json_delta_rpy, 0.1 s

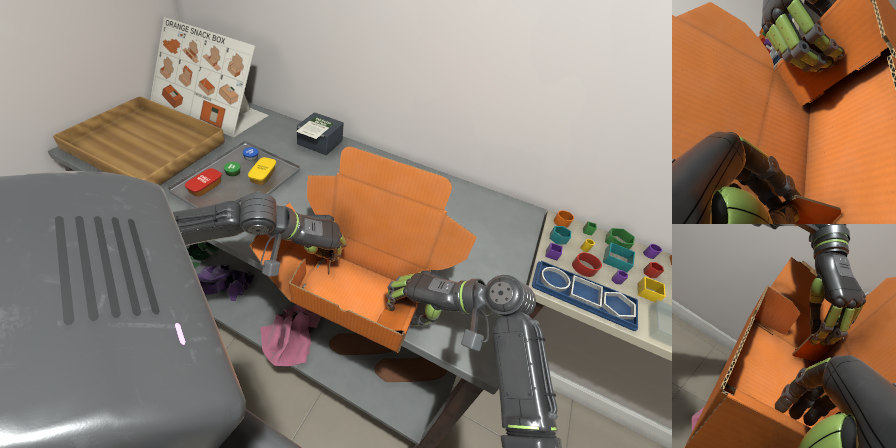R 482 -122 888, -2 26 -97, 6 97 25, 40, tips 14 22 124, 21 75 125, 4 79 125, -12 80 121, -27 76 109. L 519 88 905, 36 2 -93, -51 84 -18, 0, tips 15 -45 121, 23 -56 125, 3 -57 126, -10 -39 116, -27 -51 109. Base. Camera 24 -178 1564, 63 32 -70, 50 -86 6

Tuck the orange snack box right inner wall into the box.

{"right": {"position": {"x": 0.2, "y": -0.3, "z": -2.1}, "rotation": {"roll": -3.0, "pitch": -0.1, "yaw": -0.2}, "grip": 0.25, "thumb": {"thumb_x": 0.5, "thumb_y": 2.2, "thumb_z": -0.4}, "middle": {"middle_x": -0.8, "middle_y": -1.4, "middle_z": 0.2}, "little": {"little_x": 0.0, "little_y": -0.9, "little_z": 0.0}}, "left": {"rotation": {"roll": 0.0, "pitch": 0.1, "yaw": 0.0}}}
